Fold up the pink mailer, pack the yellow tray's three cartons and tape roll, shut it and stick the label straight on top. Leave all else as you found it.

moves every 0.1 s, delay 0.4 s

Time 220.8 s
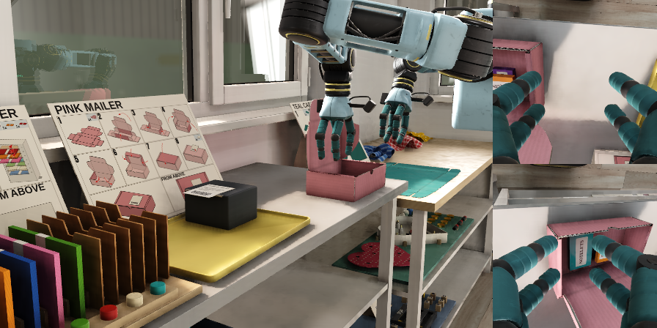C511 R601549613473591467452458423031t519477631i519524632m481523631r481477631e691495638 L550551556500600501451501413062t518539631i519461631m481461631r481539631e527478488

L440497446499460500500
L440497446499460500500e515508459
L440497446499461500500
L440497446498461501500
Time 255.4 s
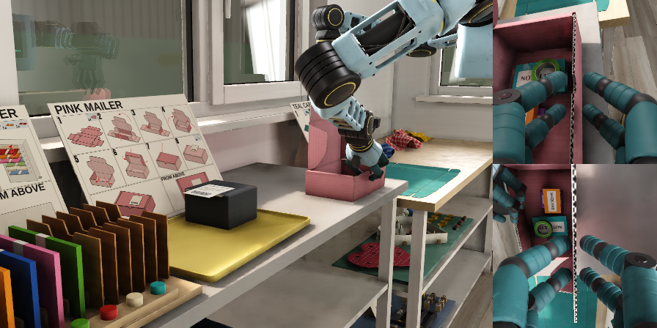C511 R554525610500600500418500558005t519490631i519511631m481512631r481490632e625482635 L580568586533563570580520444012t518514631i519485631m481484631r481515631e535504481

Rt500515491i500476485m500477486r500523486 Lt500495500i500505500m500504500r500495500
Rt500517490i500475484m500475485r500525484 Li500504500m500504500r500501500
Rt500516491m500476486r500524485 L501500499t500499499i500502499m500501500r500499499
Lt500496498i500506497m500505498r500494498
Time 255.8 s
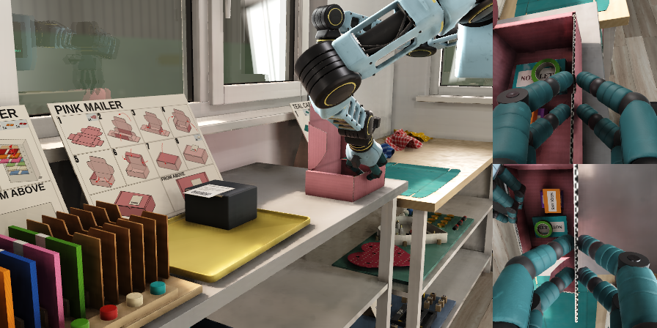C511 R554525610500600500418500558000t519493632i519509632m481509632r481493632e625482635 L580568586533563570580520444001t518508631i519491631m481489631r481509631e535504482

Lr500494498
Li500506497r500494498
hold
hold
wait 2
